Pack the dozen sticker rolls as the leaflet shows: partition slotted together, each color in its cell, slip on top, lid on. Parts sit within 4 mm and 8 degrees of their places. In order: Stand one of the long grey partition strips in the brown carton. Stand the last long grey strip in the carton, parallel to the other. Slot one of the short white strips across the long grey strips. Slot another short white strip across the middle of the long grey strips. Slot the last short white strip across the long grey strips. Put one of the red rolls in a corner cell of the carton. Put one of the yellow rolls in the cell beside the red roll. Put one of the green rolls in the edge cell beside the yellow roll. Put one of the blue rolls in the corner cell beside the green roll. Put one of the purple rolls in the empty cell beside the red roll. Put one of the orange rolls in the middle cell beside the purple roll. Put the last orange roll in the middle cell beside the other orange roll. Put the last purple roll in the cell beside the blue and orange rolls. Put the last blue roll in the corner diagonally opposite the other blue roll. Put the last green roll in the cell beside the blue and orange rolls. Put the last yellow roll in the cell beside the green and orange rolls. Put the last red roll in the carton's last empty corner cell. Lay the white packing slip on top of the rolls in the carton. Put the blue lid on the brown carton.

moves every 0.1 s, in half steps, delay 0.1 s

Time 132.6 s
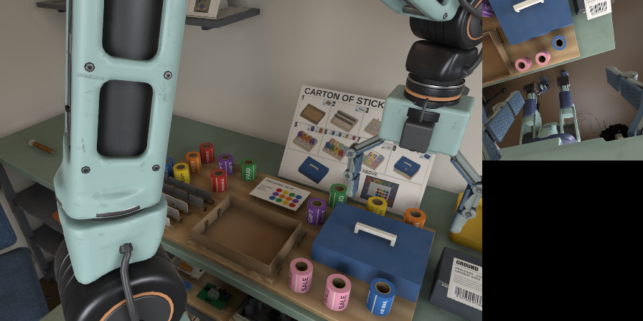C532 R558588357500600500583500444138e486483320

hold
B500502500
B502508500
B503516500
B505523500
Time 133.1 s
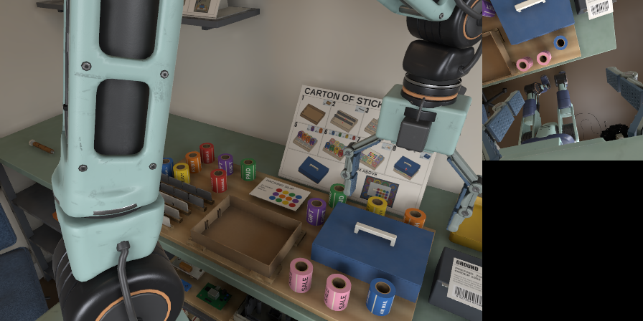C532 R557588358500600501583501444138e486483321

B506528500
B506531500
B506531500
B506529500
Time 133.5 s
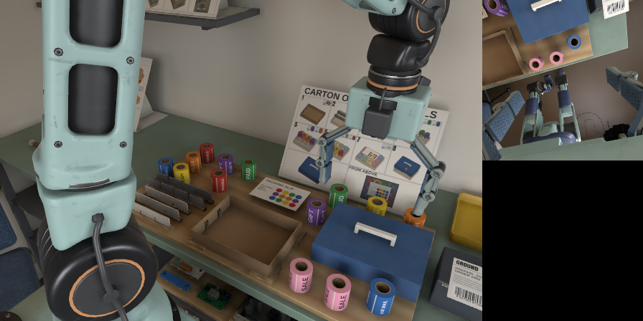C532 R548588368500600500583500444138e477483330

B505525500
B503519500
B502512500
hold
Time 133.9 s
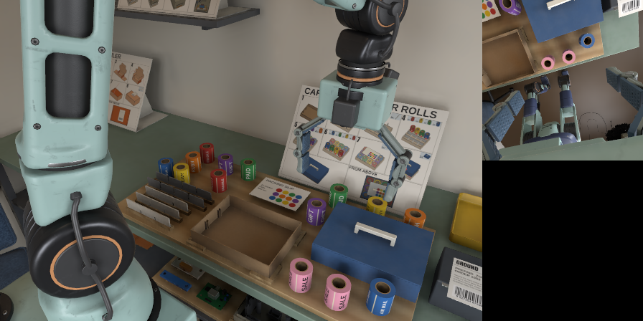C532 R541588375500600500583500444138e469483338

hold
hold
hold
hold
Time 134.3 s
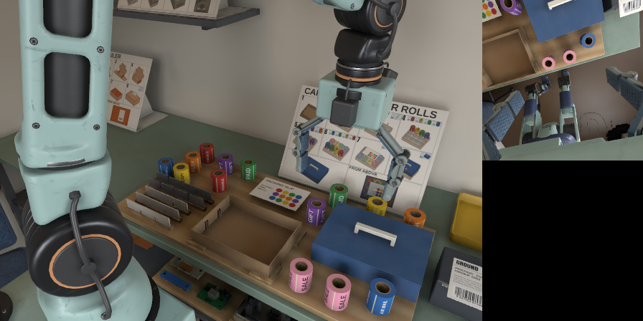C532 R541588375500600500583500444138e469483339

R485508515500508500495
R468518530500516500484
R446526549500522500500
R433532564500530500485
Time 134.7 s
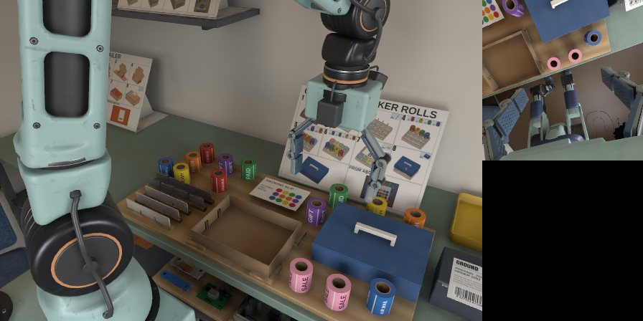C532 R536591380500600500578500437122e468483339

R425538568500534500500
R426538570500534500484
R426538570502534500500
R426538570502534500484
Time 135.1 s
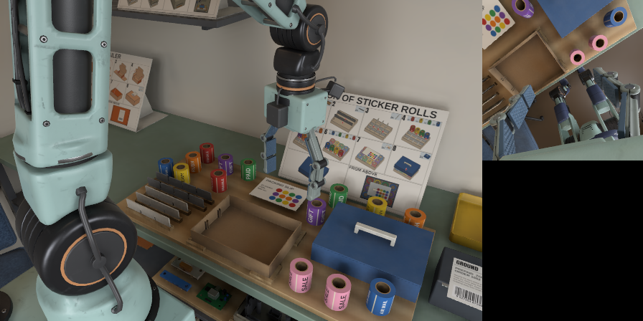C532 R519599395500600500559499420101e465483342

R423538568502534502500
R424538570502534502484
R426538570502534500500
R426538570500534500484
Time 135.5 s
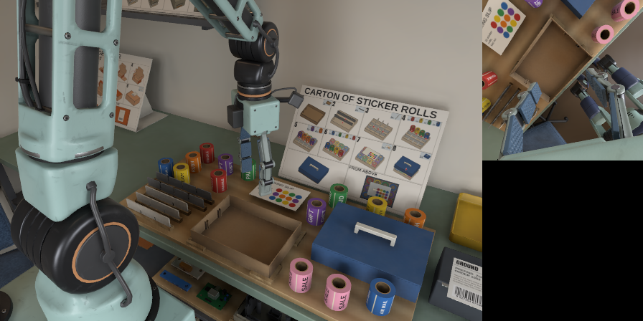C532 R502607410500600500537500407080e465485349

R426538570502534502500
R426540570502534502484
R426538570502534500500
R424538570502534500484
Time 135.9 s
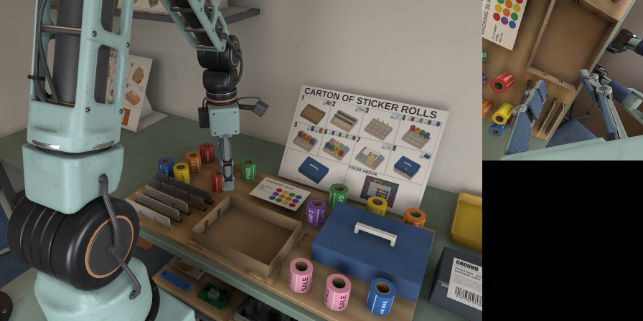C532 R486616425500600499511499401058e465488360

R425538568502534500500
R425538568502536500484
R426538570502536500500
R426538570502534502486
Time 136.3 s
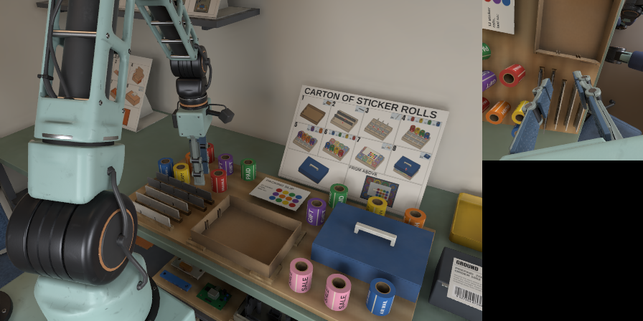C532 R469624440500600499484499401036e461494375

R426538570502530502500
R427540568502528500487
R433542560502528500500
R443542551502530500495
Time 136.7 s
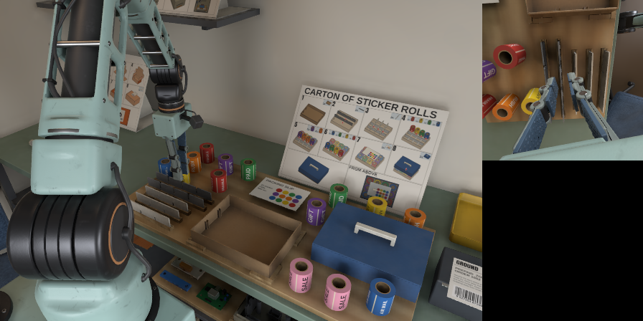C532 R453633455500600499462499407017e453504388

R466540532502526500500
R487534513502520500500
R500524502
R502514502502504500500
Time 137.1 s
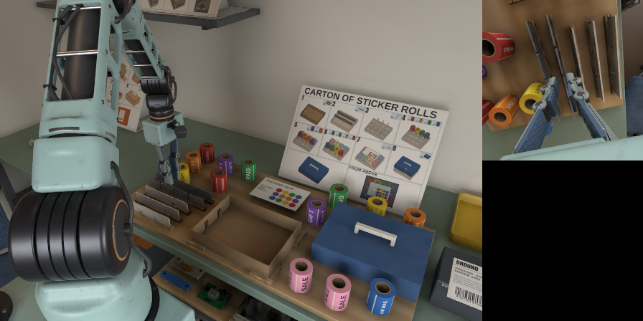C532 R446641460500600499446499416016e447512396

hold
R500502500
hold
hold
R500514496
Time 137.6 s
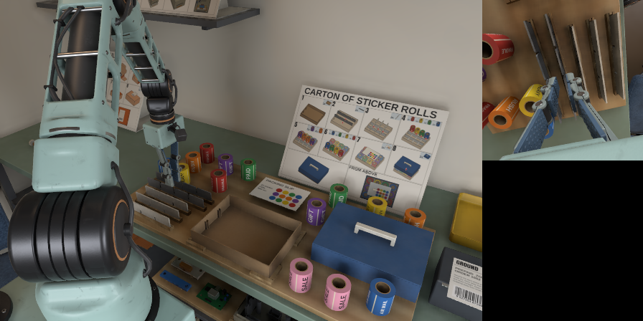C532 R447643461500600500445500416016e446513397

R498530494
R498538496
R500534498e509516514
R500522500e511510509
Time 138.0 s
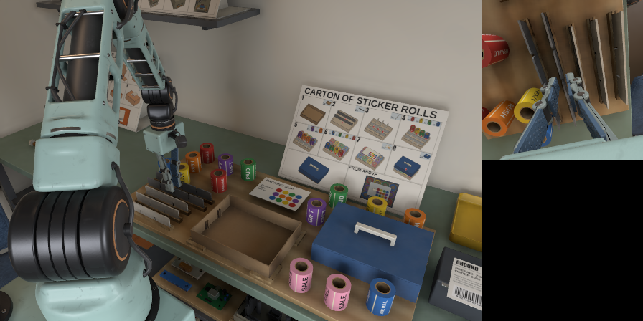C532 R446647460500600500446500416016e446515399

R500508500e504504504
hold
R500500500500500502484
hold
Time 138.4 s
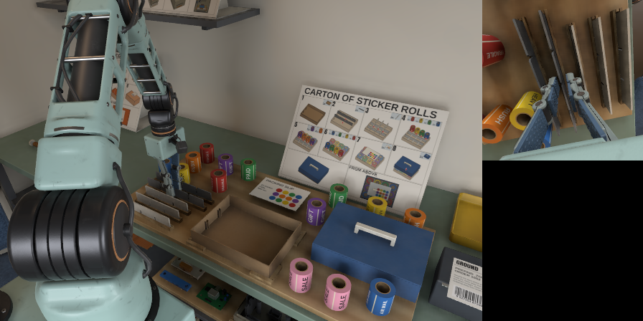C532 R446651460500600500446500416016e447517400

R500500500500500500500
hold
hold
hold
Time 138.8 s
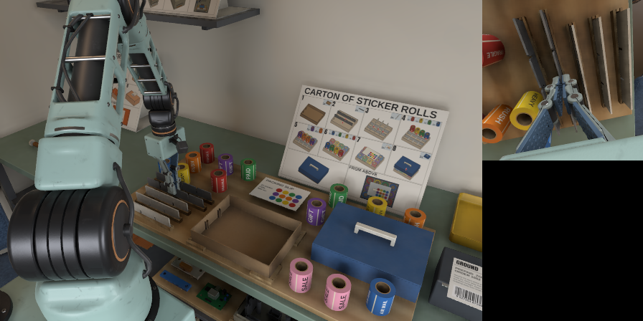C532 R446651460500600500446500416002e448517400

hold
hold
R500480500
R500456500
R500436498
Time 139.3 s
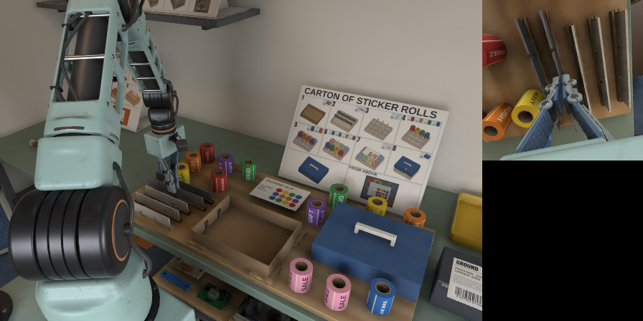C532 R446648460500600500446500416002e448516400

R504432498
R517434489
R537442478
R560464461
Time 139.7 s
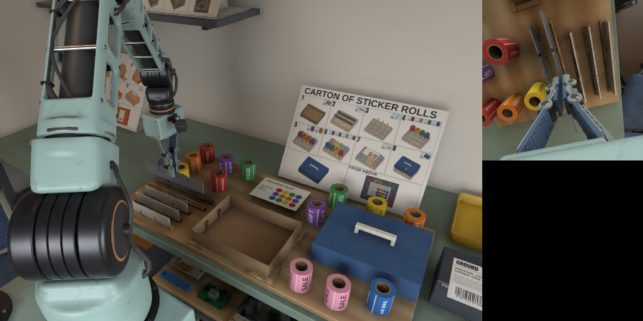C532 R449633458500600500446500416002e448507393

R579486448
R589498441
R589500439
R587500441
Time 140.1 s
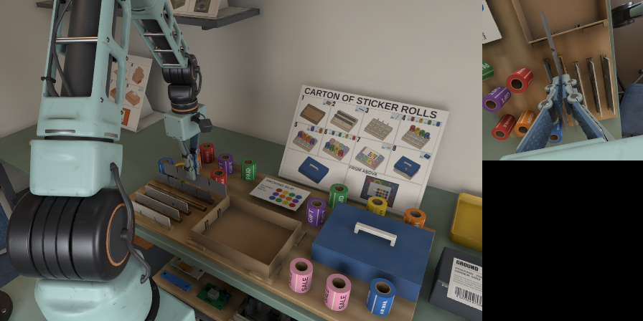C532 R466630447500600500446500416002e456501385

R587500441
R589500441
R589500441
R587506441
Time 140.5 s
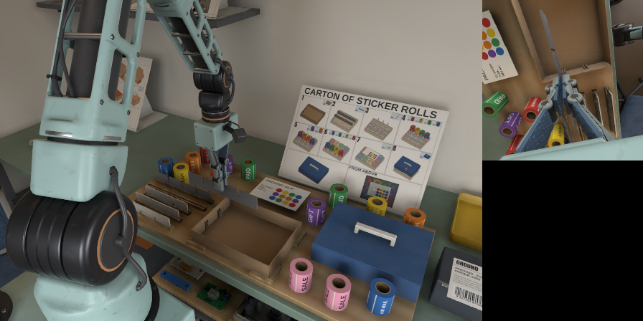C532 R486630434500600500446500416002e464497378

R583512444498500500500
R564524459
R541536474
R517532487
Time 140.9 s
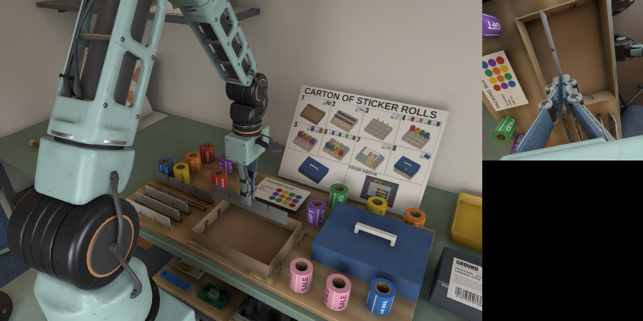C532 R502634424499600500446499416002e472497375

R504522496
hold
hold
hold
